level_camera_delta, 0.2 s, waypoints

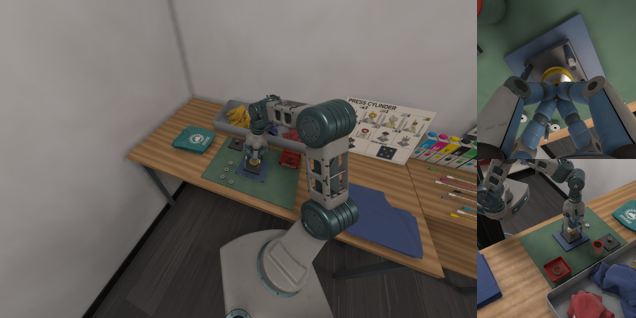R 82 609 542, 0 100 0, -9 0 -100, 6, tips 0 -13 158, 13 0 158, 0 13 158, -13 0 158. Base. Camera 733, 0 76 65, 100 0 0

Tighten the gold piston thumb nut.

R501508500499563500498t500500500i499500500m500500499r501500500 B500500500
